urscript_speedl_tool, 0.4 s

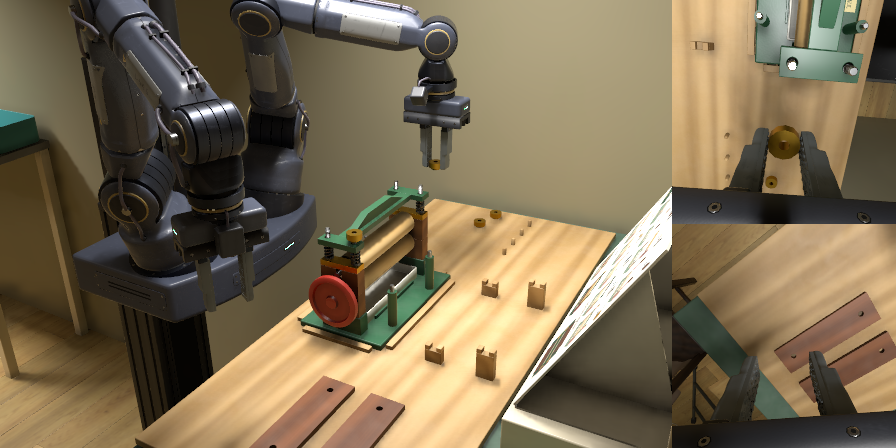R -162 474 820, 0 100 0, 89 0 46, 41. L 164 461 1263, 0 100 0, -84 0 54, 25. Base. Camera 691, -2 42 91, 100 5 0

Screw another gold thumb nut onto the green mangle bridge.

speedl(in_tool([-0.001, -0.001, 0.001, 0.00, 0.00, 0.00]), a=5) # right
rq_move(161) # right
speedl(in_tool([0.224, 0.039, -0.024, 0.00, 0.00, 0.00]), a=5) # left
rq_move(228) # left
set_base([0.000, 0.000, 0.000])
